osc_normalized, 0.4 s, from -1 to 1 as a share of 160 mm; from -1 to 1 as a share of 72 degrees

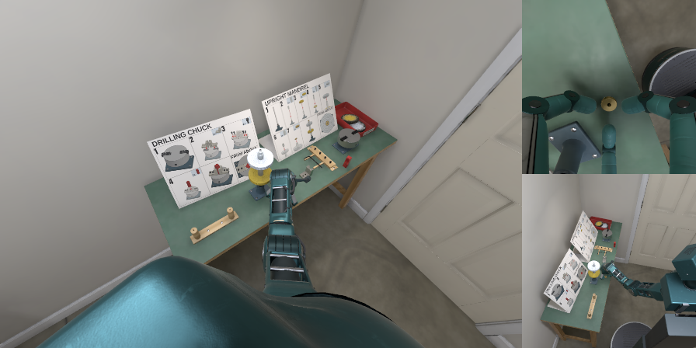R 487 343 19, 0 0 -100, -90 -43 0, 36, tips 0 -27 137, 23 13 136, -23 13 137. Base. Head 46 52. Camera 81 54 825, 42 44 -79, 72 -69 0

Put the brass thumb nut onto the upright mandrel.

[-0.001, 0.002, -0.111, 0.000, 0.000, 0.000, 0.51, 0.000, 0.000, 0.000, 0.000, 0.000, 0.000, 0.000, 0.000, 0.000, 0.000, 0.000, 0.000, 0.000, 0.000]
